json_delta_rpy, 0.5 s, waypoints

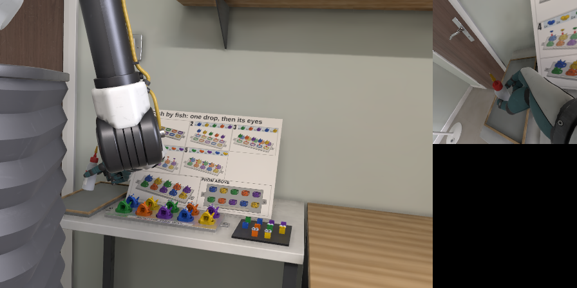R 477 -165 92, 22 86 -45, 94 -31 -13, 14, tips 15 27 124, 15 67 125, 7 45 63, -10 43 56, -22 42 51. Base. Camera -623 -263 336, 97 -21 -13, -21 -98 6

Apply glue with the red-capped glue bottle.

{"arm": {"position": {"x": 2.9, "y": 0.5, "z": -28.5}, "rotation": {"roll": -9.2, "pitch": -5.0, "yaw": 4.7}, "grip": 0.00, "thumb": {"thumb_x": 0.1, "thumb_y": 8.9, "thumb_z": -2.2}, "index": {"index_x": 1.2, "index_y": -9.1, "index_z": -2.1}, "middle": {"middle_x": 0.0, "middle_y": 0.0, "middle_z": -0.1}, "ring": {"ring_x": -0.1, "ring_y": 0.3, "ring_z": -0.3}, "little": {"little_x": 0.6, "little_y": -0.6, "little_z": 0.1}}, "base": {"forward": 0.0, "left": 0.1, "turn_left": 0.0}}
